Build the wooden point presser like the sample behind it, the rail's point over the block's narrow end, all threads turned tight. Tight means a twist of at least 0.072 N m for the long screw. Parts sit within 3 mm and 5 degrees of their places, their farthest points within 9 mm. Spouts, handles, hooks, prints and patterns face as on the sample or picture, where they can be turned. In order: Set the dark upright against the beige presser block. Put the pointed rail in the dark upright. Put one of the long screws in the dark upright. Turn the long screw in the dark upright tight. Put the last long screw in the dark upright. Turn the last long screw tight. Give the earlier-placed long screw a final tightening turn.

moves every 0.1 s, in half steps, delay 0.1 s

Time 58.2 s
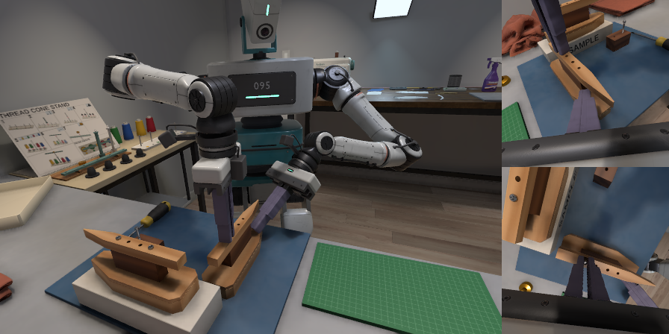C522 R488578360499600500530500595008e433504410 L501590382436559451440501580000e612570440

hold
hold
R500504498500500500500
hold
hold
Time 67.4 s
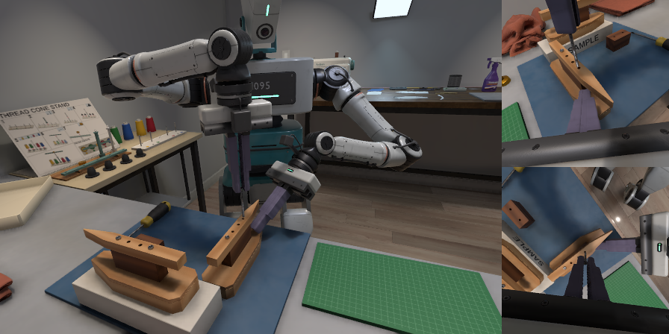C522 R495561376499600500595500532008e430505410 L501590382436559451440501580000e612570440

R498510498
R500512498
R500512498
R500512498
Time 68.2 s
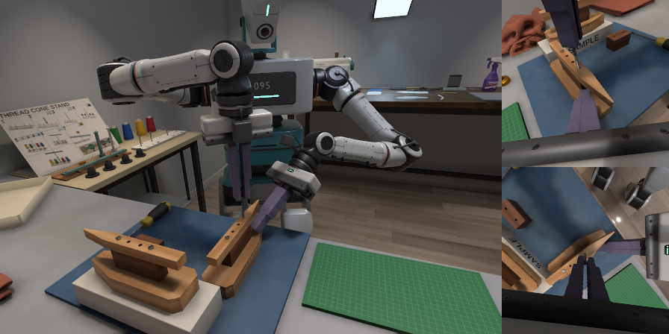C522 R495566376499600500595501532008e429507410 L501590382436559451440501580000e612570440

R500512498
R500512498
R500512498
R498512498
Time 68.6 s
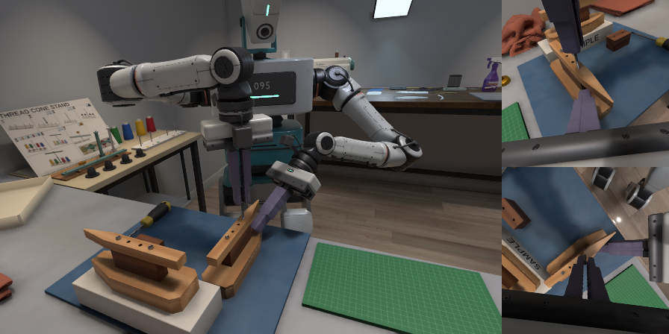C522 R495568376499600500595501532008e429509410 L501590381436559451440501580000e612570440

R498514498
R500514498
R500512498
R500512498
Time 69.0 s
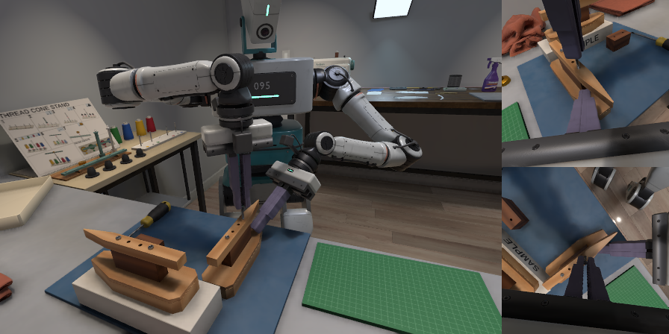C522 R495571376499600500595501532008e429510410 L501590381436559451440501580000e612570440

R500512498
R498512498
R498512498
R500512498
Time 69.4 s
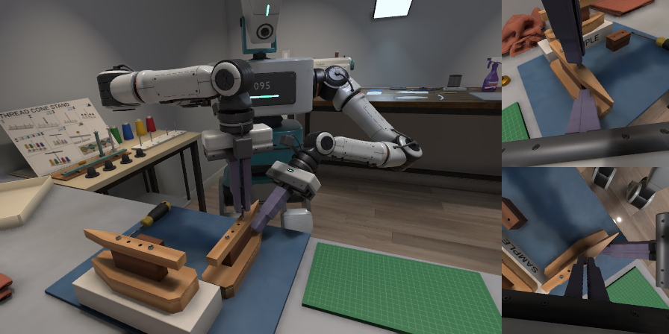C522 R495573376499600500595501532008e429511410 L501590382436559451440501580000e612570440

R500512500
R500514500
R500514498
R500512498
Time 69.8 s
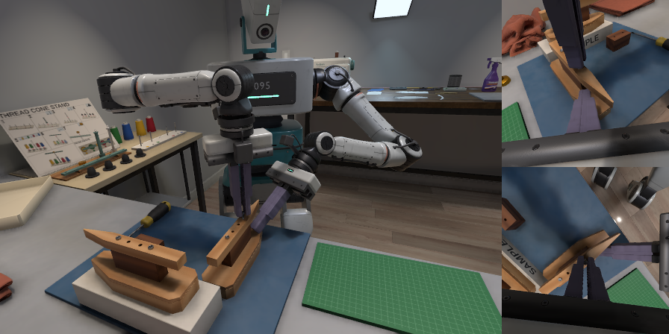C522 R495575376499600500595500532008e428512410 L501590382436559451440501580000e612570440

R500512498
R498512498
R498512498
R500508498
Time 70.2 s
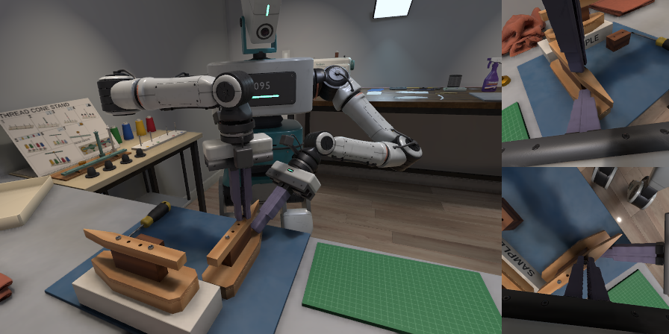C522 R495578376499600500595500532008e428513409 L501590381436559451440501580000e612570440

hold
hold
R500506498500548500500
R500506498500596500500e498492502
R500506498500614500500
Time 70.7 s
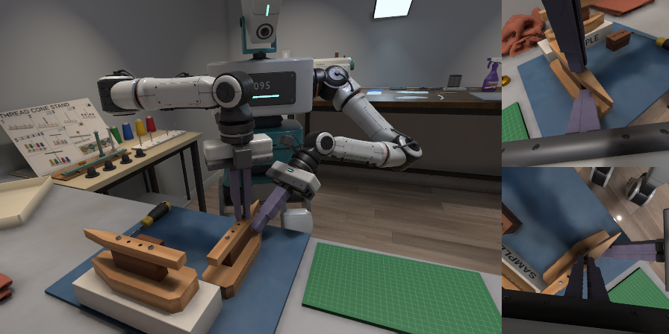C522 R495578376499600500600501508008e428513410 L501590382436559451440501580000e612570440

R500506498500614500500
R500506498500614500500
R500506498500616500500
R500506498500616500500
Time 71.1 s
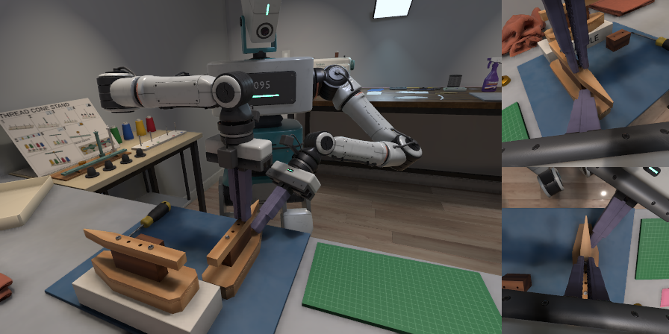C522 R495578376500600500579500438008e428512410 L501590382436559451440501580000e612570440

R500506498500616498500e498492502
R500506498500616498500
R500508498500616500500
R500508498500614500500
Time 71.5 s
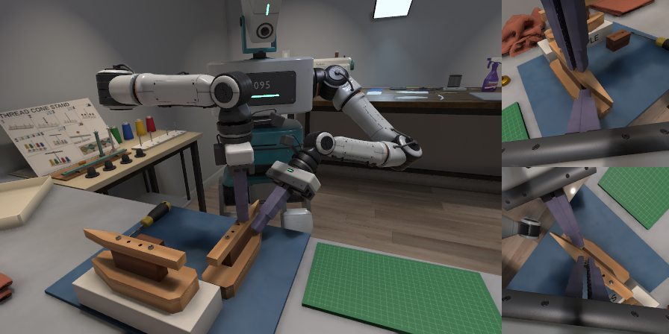C522 R495578376501600500504500400008e428510410 L501590382436559451440501580000e612570440

R500508498500614500500e502486502
R500508498500616500500e502486502
R500508498500616500500
R500508498500616500500
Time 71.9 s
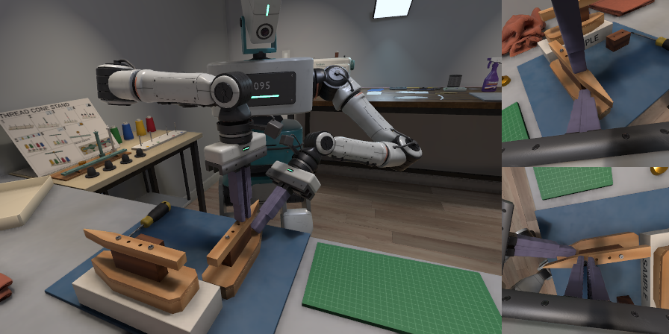C522 R495578376501600499419500441008e428507411 L501590382436559451440501580000e612570440

R500508498500614500500
R500508498500614500500
R500508498500616500500
R500508498500616500500
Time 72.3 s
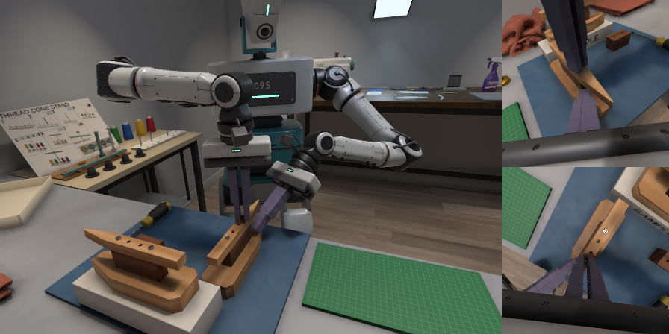C522 R495578376500600499401500512008e428506411 L501590382436559451440501580000e612570440

R500508498500616500500e503484503
R502508498500614500500
R502508498500614500500
R502508498500616498500
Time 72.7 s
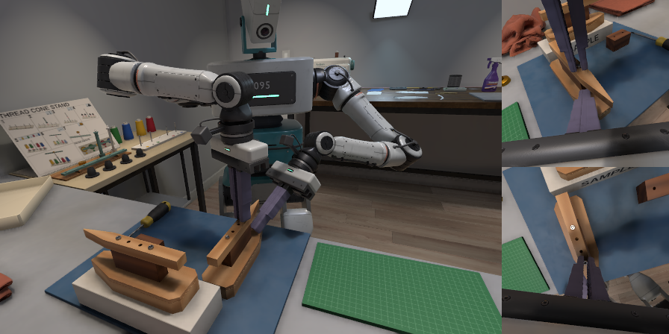C522 R495578376499600499454500589008e430502411 L501590382436559451440501580000e612570440

R502508498500608498510
R500508498500570500508
R500508498500528500500
R502508498500508500500
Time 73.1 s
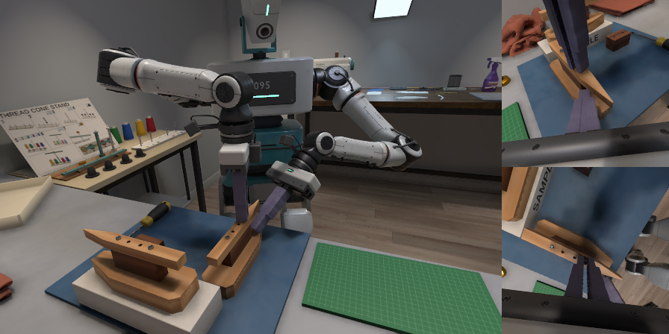C522 R495578376499600500513501599008e430501411 L501590382436559451440501580000e612570440

R502508498500494500500
R501504496500452500500
R500504498500406500500
R500504498500386500500
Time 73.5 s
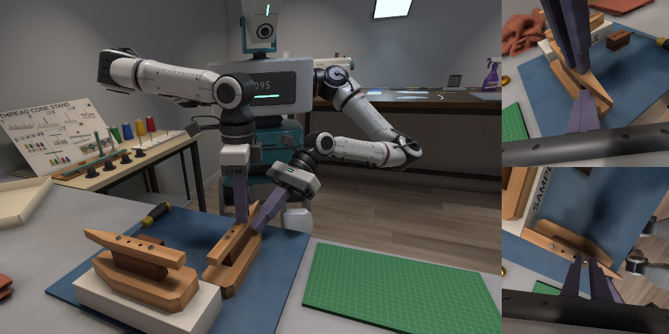C522 R495578376499600499502501600016e430502411 L501590382436559451440501580000e612570440

R498504498500382500500
R498504498500382500500
R498504498500382500500e496508499
R498504498500382500500
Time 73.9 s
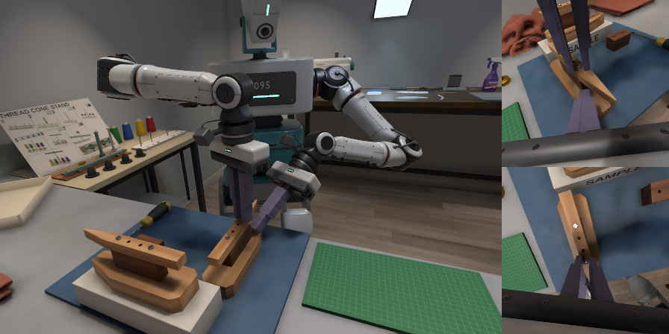C522 R495578376500600499424501565016e429505411 L501590382436559451440501580000e612570440

R498502498500382500500
R498502498500382500500
R499502496500382500500
R501502496500382500500
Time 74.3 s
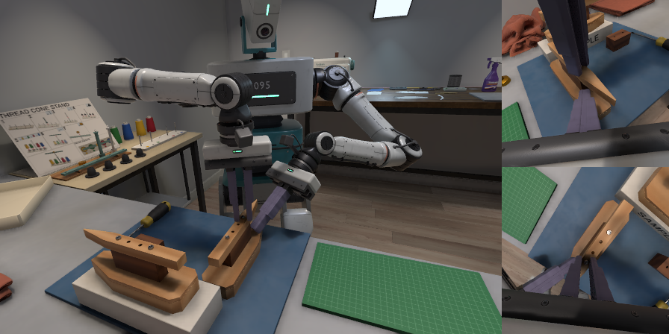C522 R495578376501600500404501471016e428508410 L501590382436559451440501580000e612570440

R500502498500382500500
R500502498500382500500
R500502498500382500500e500502500
R500502498500382498500
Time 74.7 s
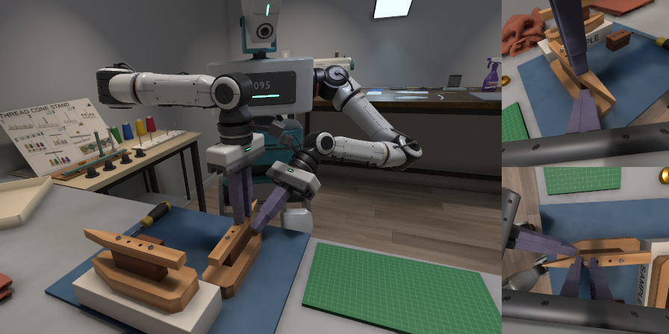C522 R495578376500600500452500412016e428510410 L501590381436559451440501580000e612570440

R500502498500382500500
R498502500500382500500
R500500500502382500500
R498500498502382500500
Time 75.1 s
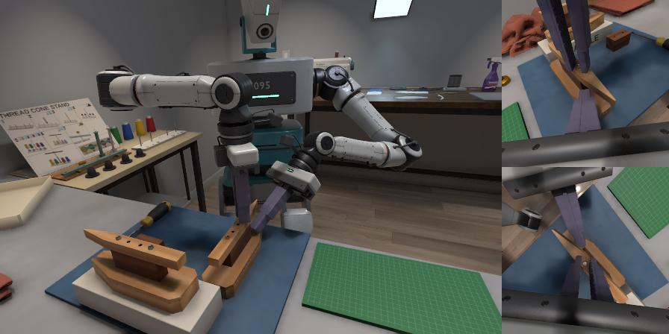C522 R495578376500600500549500413016e428512410 L501590382436559451440501580000e612570440

R500502498500382500500
R500502498500382500500
R500502498500382500500
R500500498500382500500e500500500
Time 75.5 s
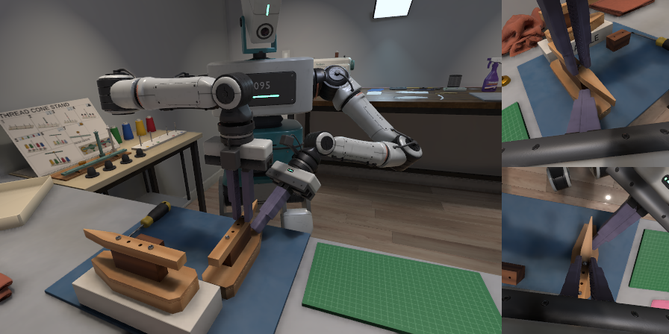C522 R495578376500600501596500473016e428513410 L501590382436559451440501580000e612570440

R498500498500382500500
R498502498500382500500
R500502498502390500484
R500502498502432500500
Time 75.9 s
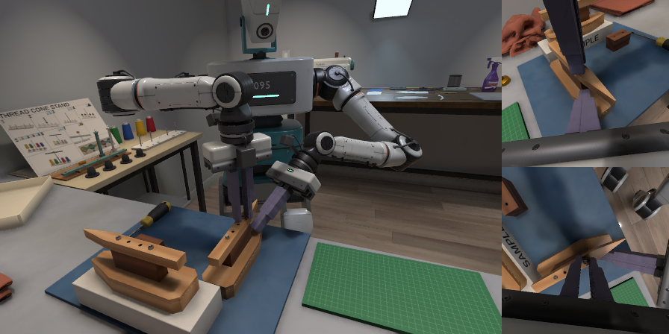C522 R495578376500600500582500558016e428514409 L501590382436559451440501580000e612570440

R500502498500476500500
hold
hold
R500502498500500500500
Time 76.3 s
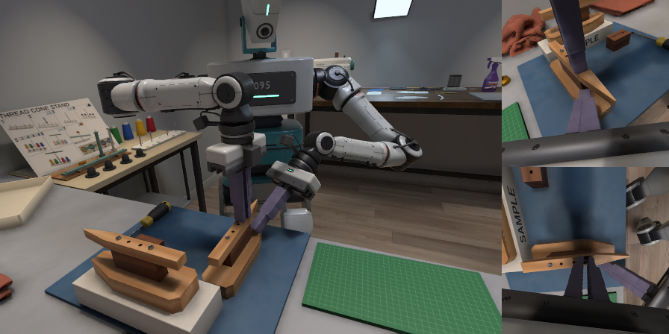C522 R495578376499600500560500580008e428514409 L501590381436559451440501580000e612570440

hold
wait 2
R500502498500548500500
R500502498500598500500
R500502498500616500500e502490500
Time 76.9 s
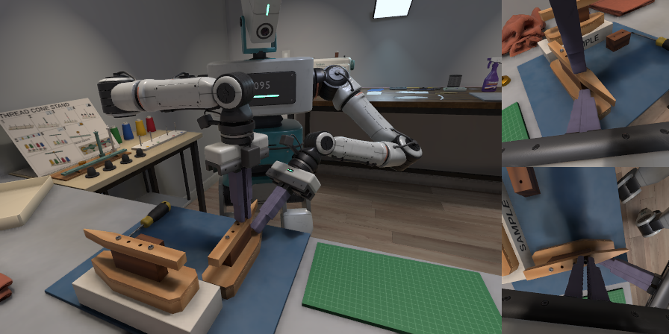C522 R495578376499600500584500553008e428514409 L501590381436559451440501580000e612570440

R500502498500618500500
R500502500500618500500
R500502500500616500500
R500502500500616500500
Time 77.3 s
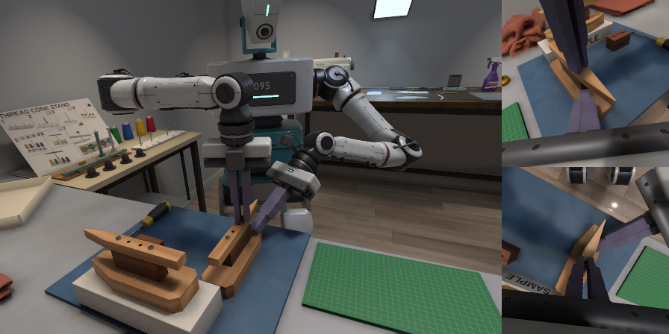C522 R495578376500600500598500479008e428513410 L501590381436559451440501580000e612570440

R502502498500618500500
R502502498500618500500e500488502
R502502498500618498500
R502502498500616498500
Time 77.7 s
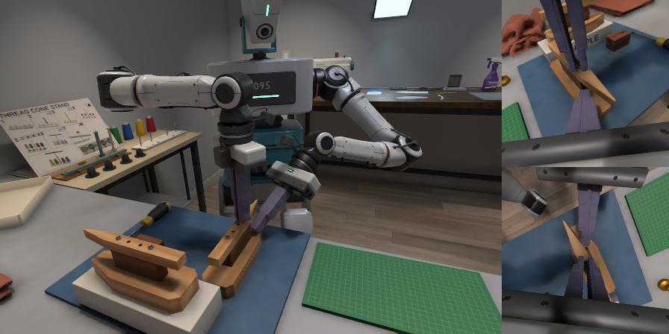C522 R495578376500600500545500411008e428511410 L501590382436559451440501580000e612570440

R502502498500616500500
R502502498500618500500
R502502498500618498500
R503502497498618498500
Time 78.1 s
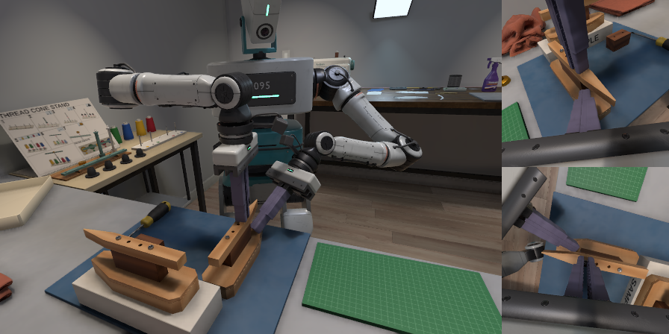C522 R495578376501600500449500414008e428510410 L501590382436559451440501580000e612570440

R503502497500616500500e502484502
R503502497500616500500
R501502496500618500500
R501502496498618500500
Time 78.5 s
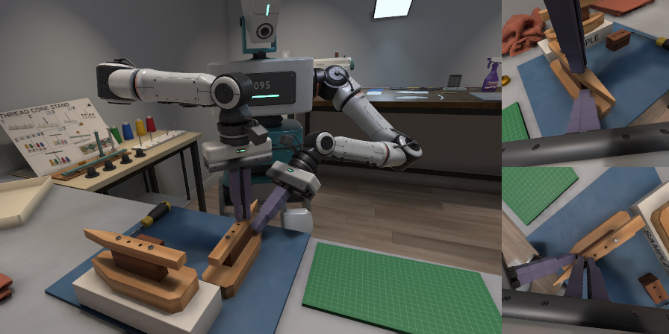C522 R495578376500600500401500485008e428507411 L501590382436559451440501580000e612570440

R501502496498618500500
R501502496500618500500
R501502496500618500500
R501502496500616500500e505482503
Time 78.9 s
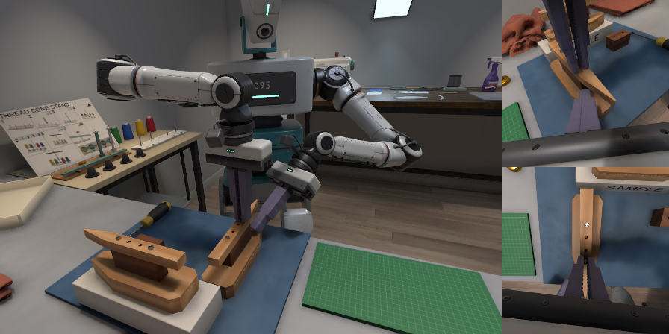C522 R495578376500600499419500559008e428505411 L501590382436559451440501580000e612570440

R501502496500616500500
R500502498500618500500
R498502498500610500510
R500502498500570500508
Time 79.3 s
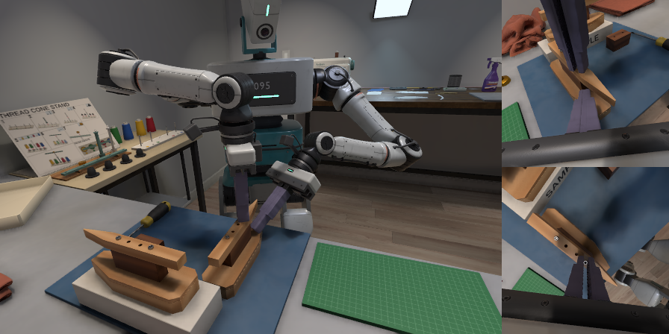C522 R495578376500600499494501600008e430502411 L501590381436559451440501580000e612570440

R500502498500528500500
hold
R498502498500494500500
R498502498500452500500
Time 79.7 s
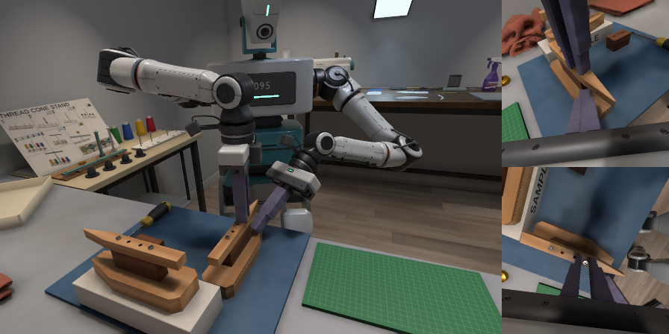C522 R495578376499600499514501599016e430501411 L501590381436559451440501580000e612570440

R498502498500406500500
R500502498500386500500
R500502498500382500500
R500502498500382500500
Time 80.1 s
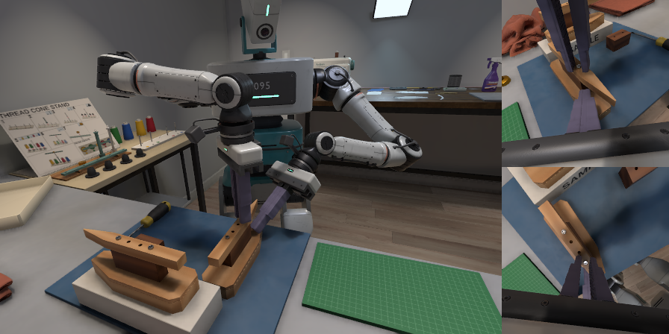C522 R495578376500600499449501586016e429503411 L501590382436559451440501580000e612570440

R498502498500382500500
R498502498500382502500e498504500
R500502498500382500500
R500502498500382500500
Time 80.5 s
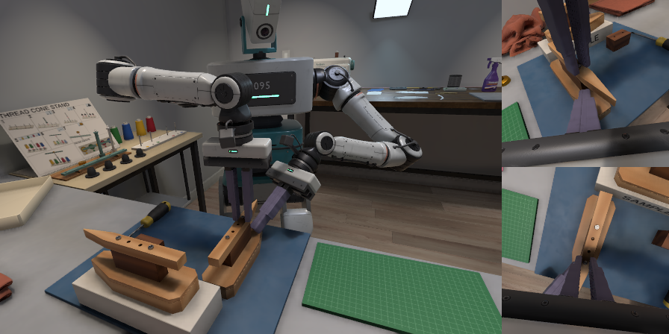C522 R495578376500600499401500514016e428506411 L501590381436559451440501580000e612570440

R498502498500382500500
R500500498500382500500
R500502500500382500500
R500502500500382500500
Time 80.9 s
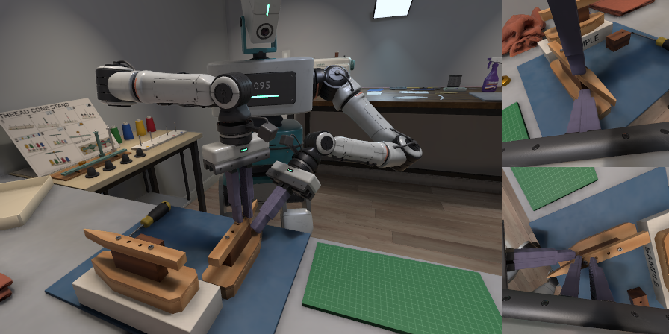C522 R495578376501600499427500432016e428508410 L501590381436559451440501580000e612570440

R500500498502382500500
R500502498502382500500
R500502498500382500500e500502500
R498502498500384500500
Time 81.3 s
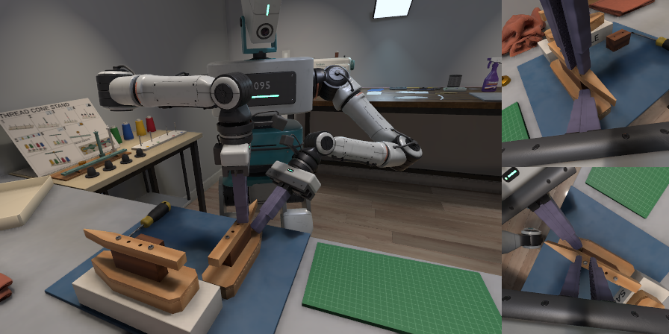C522 R495578376501600501508501400016e428511410 L501590381436559451440501580000e612570440

R498500498500384500500
R498502498500382500500
R498502498500382500500
R500502500502382500500
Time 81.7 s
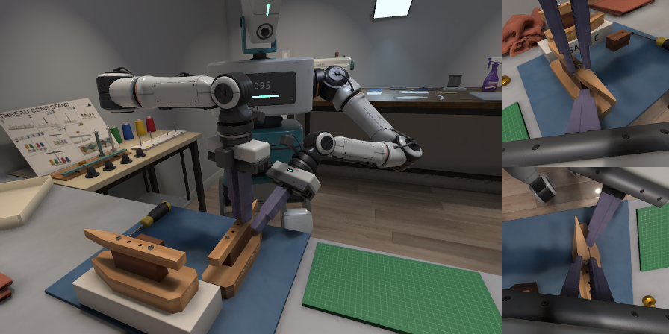C522 R495578376500600500582500443016e428512410 L501590382436559451440501580000e612570440

R500502498502382500500
R500500498500382500500
R498500498500382500500e500500500
R498502498500382500500
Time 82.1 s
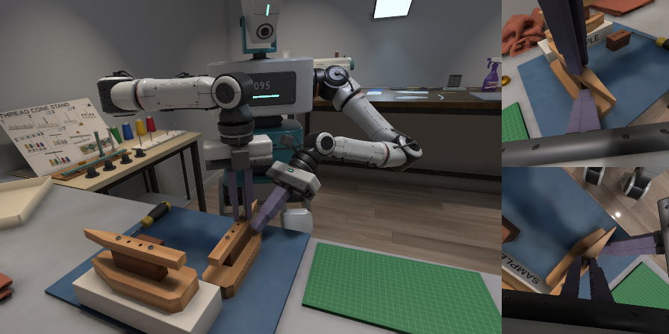C522 R495578376499600500592500539016e428514409 L501590382436559451440501580000e612570440

R500502498500390500484
R500502500500430500500
R500502498500474500500
hold
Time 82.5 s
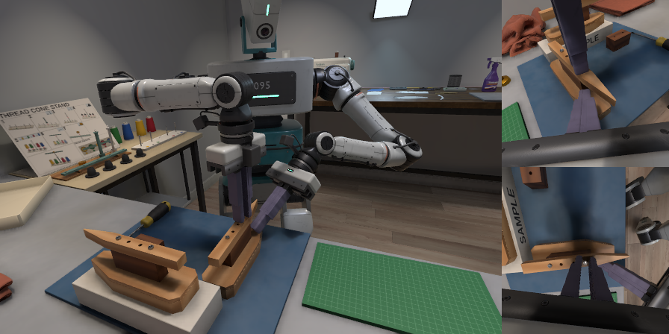C522 R495578376499600500560500580008e428514409 L501590381436559451440501580000e612570440

hold
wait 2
R498502498500550500500
R498502498500600500500
R498502498500616500500
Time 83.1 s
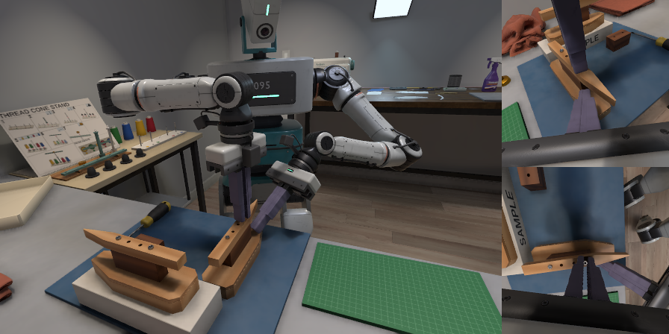C522 R495578377499600500571500571008e428514409 L501590382436559451440501580000e612570440

R498502498500616500500e502488500
R498502498500618500500
R498502498500618500500
R498502498500618500500
